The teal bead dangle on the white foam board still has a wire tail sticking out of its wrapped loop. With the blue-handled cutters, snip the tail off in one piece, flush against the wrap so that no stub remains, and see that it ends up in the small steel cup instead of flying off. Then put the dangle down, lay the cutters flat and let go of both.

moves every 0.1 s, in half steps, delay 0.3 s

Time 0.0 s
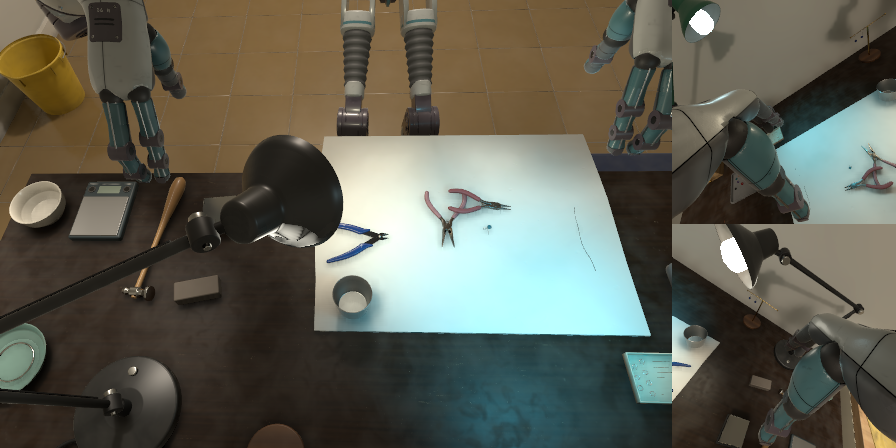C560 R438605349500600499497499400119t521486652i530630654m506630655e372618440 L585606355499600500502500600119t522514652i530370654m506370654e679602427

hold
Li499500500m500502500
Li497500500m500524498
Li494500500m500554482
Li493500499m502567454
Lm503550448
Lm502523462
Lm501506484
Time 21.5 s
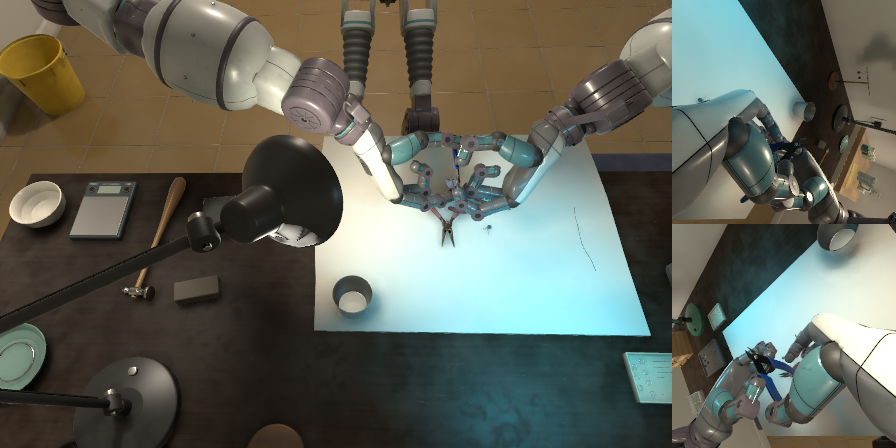C560 R540646358597520516492582444050t521510653i522606655m508554592e389592416 L541641351400500503502418558019t525469634i525415635m509444579e684619437

Rt500509500i500490500
Rt500511500i500489500
Rt500499500i500489500
Rt500499500i500499500 Lt501496499i501505499
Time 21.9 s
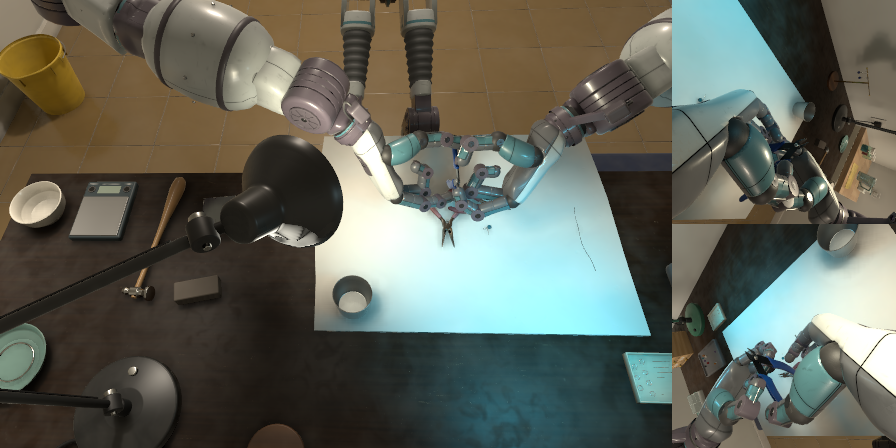C560 R540646358597520516492582444049t522510653i522605655m509554593e389592416 L541641351400500503502418558019t524469634i526415635m509444579e684619437

Rt500502500i500499500m500500497 Li500504499
Rt500504500m500499496
Rt500506500i500496500
Ri500496499m500500496
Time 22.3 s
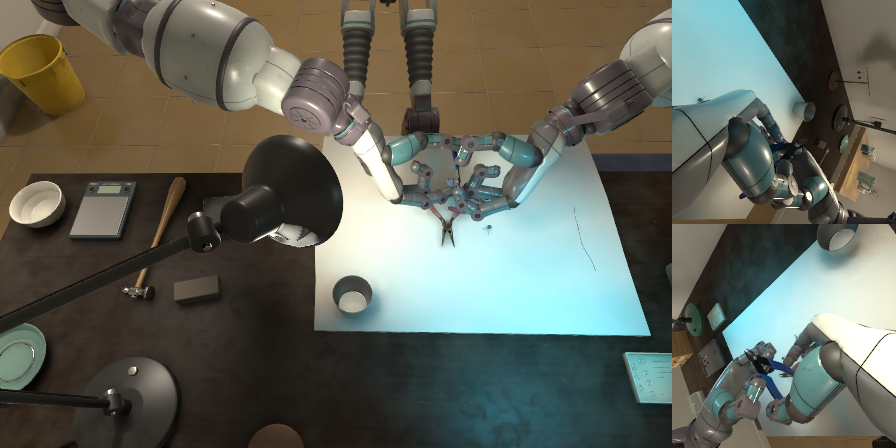C560 R540646358597520516492582444041t522514653i521595655m509554593e389592417 L541641351400500503502418558018t524469633i526416635m509444579e684619437

Rt500505499i501495499m500500496
Rt500505499
Rm500501497
Rt500505500i500497500
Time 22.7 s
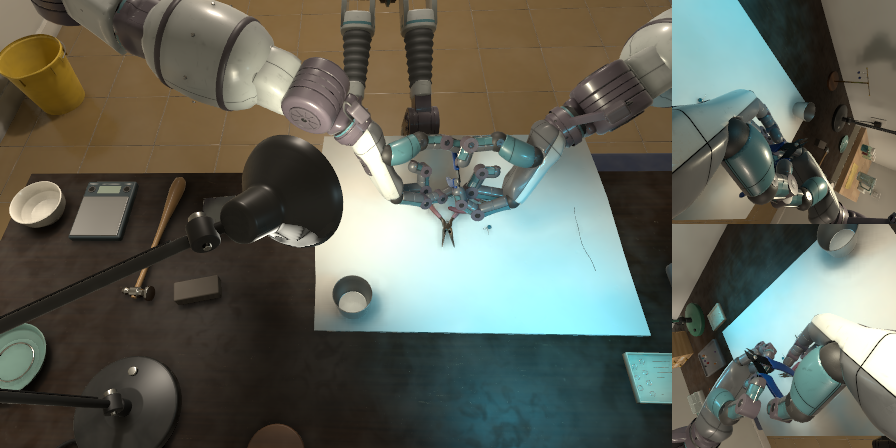C560 R540646358597520516492582444037t522517654i521594655m509554588e389592417 L541641351400500503502418558017t524468633i526417635m509444579e684619437

hold
Ri500497500
R499500497500496504500
R500498496501490507500t501504500i500497500
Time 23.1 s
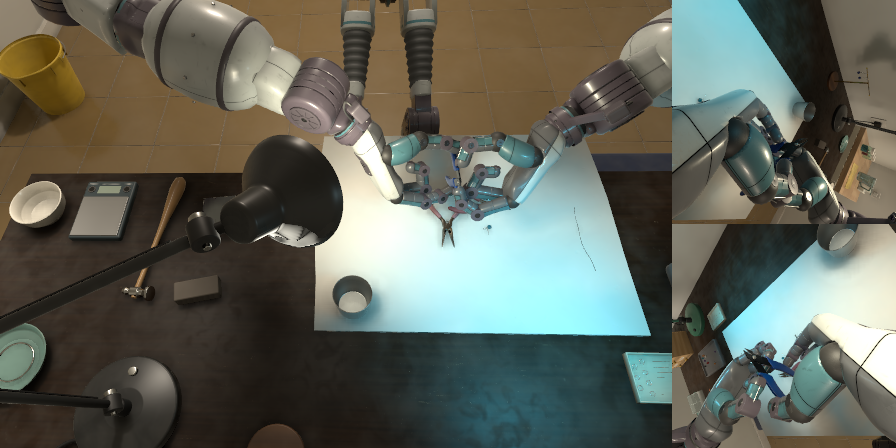C560 R540646358597520516492582444035t521518653i522593654m509555585e389592416 L541641350400500503502418558016t524467633i526417635m509444579e684619437

R502496496502484512500 Lt501497499i501504499
R502496494503478514500t501505500i500496500
R502496494502476516500 Lt500497499
R504496495502476516500t501505500
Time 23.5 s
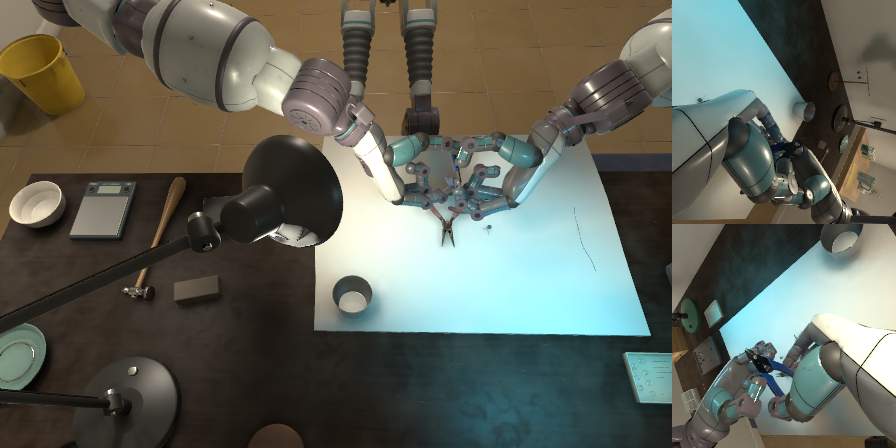C560 R540646358595524521492582444034t521519653i522592654m509555584e390592416 L541641351400500503502418558016t524467633i526417635m509444579e684619437

R504496495503478514500t501505500i501496500 Lt500497499i500504499
R504496495503478514500e530486476
R502498496502482512500t500505499i500495499
R503498497501488509500t500505499i500495499
